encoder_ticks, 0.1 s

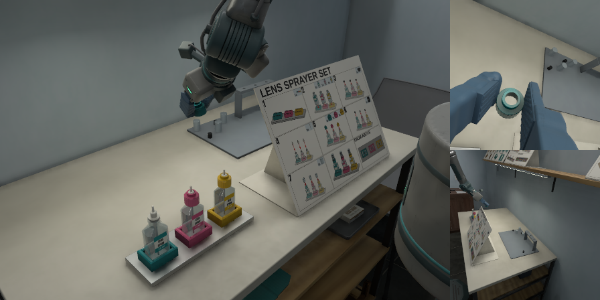R joints -37 39 119 -97 40 -51, 571 205 238, 67 -30 -68, -17 -95 26, 27. Torso joints 321. Base. Camera 2 714 532, 61 -63 -48, -72 -70 -1
1629,2489,3401,949,2507,1465,27,321,0,0,2048

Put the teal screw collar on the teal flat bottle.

1538,2509,3386,1017,2543,1538,19,321,0,0,2048
